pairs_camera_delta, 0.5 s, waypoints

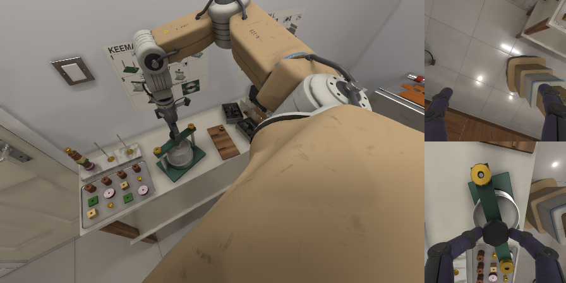R -152 -33 606, 0 62 79, 51 68 -53, 34, tips 0 -25 145, 0 26 146. L -507 382 100, 0 62 79, 56 -65 51, 126, tips 0 75 146, 0 -74 147. Base. Head -56 52. Camera 660, 0 -62 -79

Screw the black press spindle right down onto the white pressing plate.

R: position x=-2 y=+1 z=+0 rotation rx=-0.1 ry=+38.8 rz=+50.3 grip=-15 thumb thumb_x=+0 thumb_y=+17 thumb_z=-6 index index_x=+0 index_y=-24 index_z=-9 | L: position x=+0 y=+0 z=+0 | base forward=+0 left=+0 turn_left=+0.0
